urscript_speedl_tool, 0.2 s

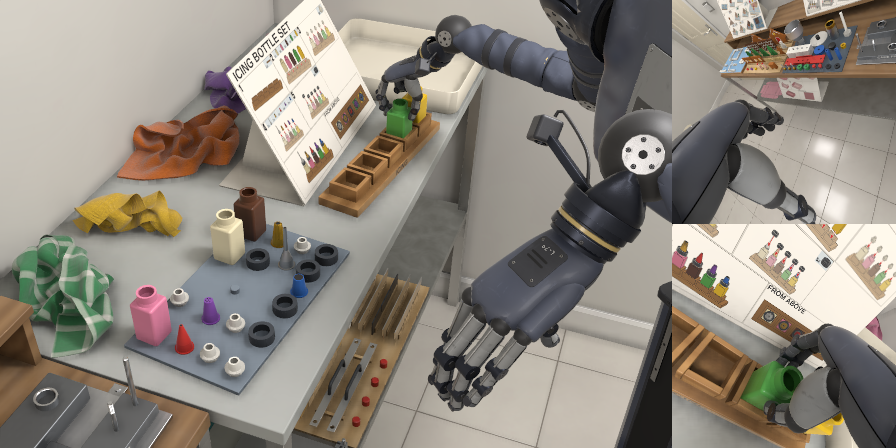R 132 902 1542, 2 100 3, -87 0 50, 38, tips 15 19 124, 23 72 125, 6 72 125, -10 43 56, -22 42 51. L 144 560 523, 0 100 0, 90 0 44, 96, tips 15 12 123, 21 -106 124, 4 -106 125, -13 -107 122, -28 -104 102. Camera 997, 0 62 79, 100 0 0

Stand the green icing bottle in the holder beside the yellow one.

speedl(in_tool([0.001, 0.000, -0.002, 0.00, 0.00, 0.00]), a=5) # right
rq_move(193) # right
set_thumb([-0.001, -0.044, 0.014]) # right
set_index([0.003, 0.022, 0.011]) # right
set_middle([0.001, 0.023, 0.010]) # right
set_ring([0.000, 0.000, 0.000]) # right
set_little([0.000, 0.000, 0.000]) # right
speedl(in_tool([0.000, 0.000, 0.000, 0.00, 0.00, 0.00]), a=5) # left
rq_move(0) # left
set_thumb([0.000, 0.000, 0.000]) # left
set_index([0.000, 0.000, 0.000]) # left
set_middle([0.000, 0.000, 0.000]) # left
set_ring([0.000, 0.000, 0.000]) # left
set_little([0.000, 0.000, 0.000]) # left
